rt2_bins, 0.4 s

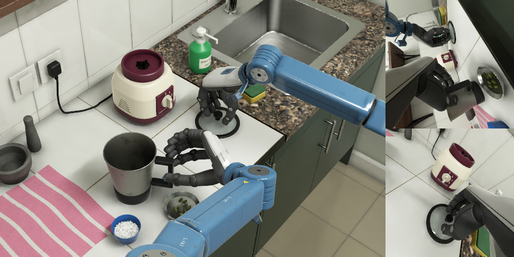R 941 -407 37, 0 0 -100, 100 1 0, 40, tips 22 34 176, 30 96 178, 6 95 178, -18 94 173, -40 97 155. L 852 -105 121, 79 45 -41, -49 87 1, 37, tips 21 -35 177, 30 -91 178, 6 -96 178, -17 -94 173, -39 -97 155. Camera 219 624 1226, 44 -56 -71, -77 -64 3

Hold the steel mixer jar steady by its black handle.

0 128 129 127 128 128 128 219 128 132 128 128 124 128 128 124 128 128 123 128 129 123 128 128 128 128 128 128 128 207 128 124 128 128 129 127 128 132 128 128 133 128 128 133 128
